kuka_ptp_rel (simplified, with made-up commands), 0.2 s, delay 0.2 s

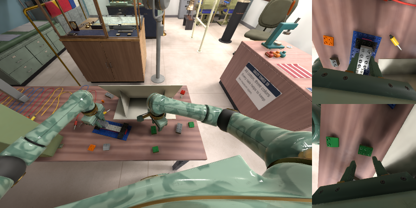R joints 47 24 -67 105 89 -122 -1, 386 -84 68, 1 0 -100, 93 36 1, 49. L joints 46 34 -51 88 90 -116 -39, 479 230 63, -1 0 -100, 89 -45 -1, 30. Torso joints 384. Base. Camera 124 -17 614, 60 -14 -79, -23 -97 0

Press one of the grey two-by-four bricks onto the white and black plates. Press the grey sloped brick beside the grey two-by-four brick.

R: PTP_REL {A1 -2.20, A2 6.02, A3 1.79, A4 2.99, A5 -0.89, A6 3.08, A7 -12.71}
L: GRIP(20.4)
